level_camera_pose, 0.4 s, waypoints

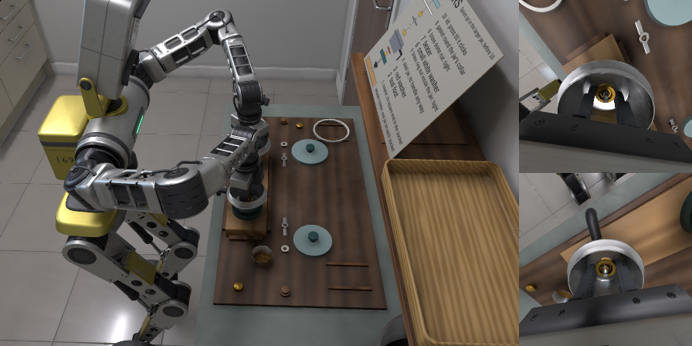R -29 942 862, 1 100 0, 29 -1 96, 34. L -23 940 1051, 0 100 0, 71 0 -70, 33. Base. Camera 1880, 0 70 71, 100 -1 0
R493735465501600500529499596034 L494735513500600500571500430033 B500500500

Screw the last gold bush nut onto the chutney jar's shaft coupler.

R493736465501600501596499529024 L494736513500600500487500401000
